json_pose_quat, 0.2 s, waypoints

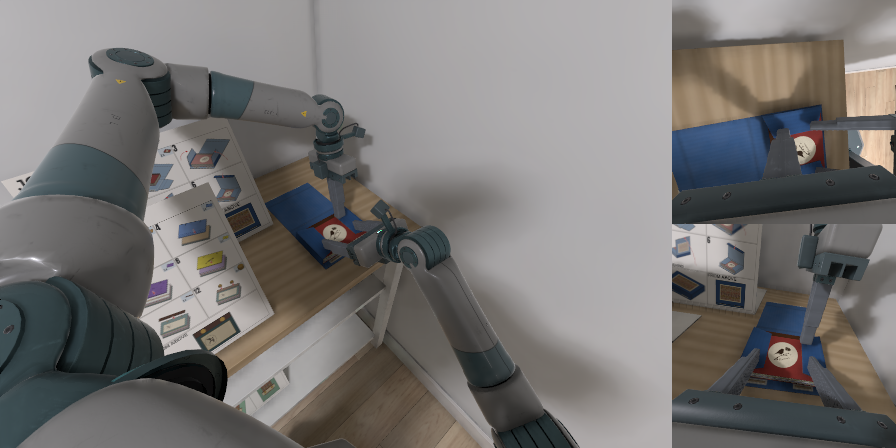R 548 293 40, 26 79 -56, 95 -32 0, 89. L 609 340 44, -6 -20 -98, -31 -93 21, 0. Base. Head 32 46. Camera 121 44 587, 59 37 -72, 53 -85 0
{"right": {"position": [0.548, 0.293, 0.040], "rotation": [0.275, -0.716, -0.516, -0.382], "gripper": 0.089}, "left": {"position": [0.609, 0.340, 0.044], "rotation": [0.104, 0.982, -0.157, -0.015], "gripper": 0.000}, "base": [0.000, 0.000, 0.000], "head": [0.562, 0.798]}

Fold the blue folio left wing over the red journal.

{"right": {"position": [0.548, 0.292, 0.024], "rotation": [0.266, -0.723, -0.520, -0.368]}, "left": {"position": [0.610, 0.366, 0.065], "rotation": [0.086, 0.984, -0.157, -0.014], "gripper": 0.022}}
